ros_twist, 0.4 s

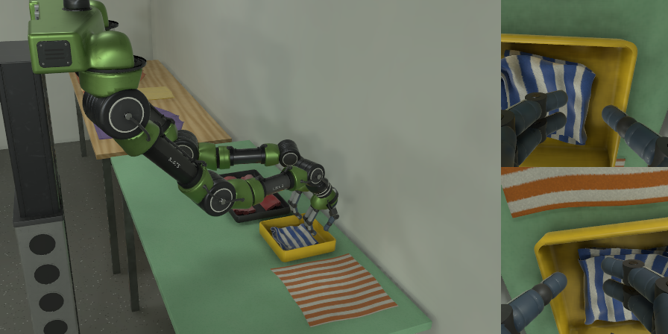R 725 -51 86, -1 9 -100, -100 -1 1, 32, tips 0 -25 146, 12 24 146, -12 24 146. L 723 57 86, -1 -9 -100, 100 -1 -1, 32, tips 0 25 146, 12 -24 147, -12 -24 147. Base. Camera -36 -1380 1014, 32 84 -43, 94 -34 3

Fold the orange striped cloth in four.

right_twist: {linear: {x: 0.008, y: -0.131, z: 0.016}, angular: {x: -0.11, y: 0.01, z: -0.03}}
right_gripper: {position: 0.038}
right_thumb: {thumb_x: 0.000, thumb_y: -0.007, thumb_z: 0.000}
right_index: {index_x: 0.000, index_y: 0.004, index_z: 0.000}
right_middle: {middle_x: 0.000, middle_y: 0.003, middle_z: 0.000}
left_twist: {linear: {x: 0.005, y: -0.004, z: 0.016}, angular: {x: 0.12, y: 0.04, z: 0.03}}
left_gripper: {position: 0.038}
left_thumb: {thumb_x: 0.000, thumb_y: 0.007, thumb_z: 0.000}
left_index: {index_x: 0.000, index_y: -0.009, index_z: 0.000}
left_middle: {middle_x: 0.000, middle_y: -0.004, middle_z: 0.000}
cmd_vel: {linear: {x: 0.000, y: 0.000}, angular: {z: 0.000}}
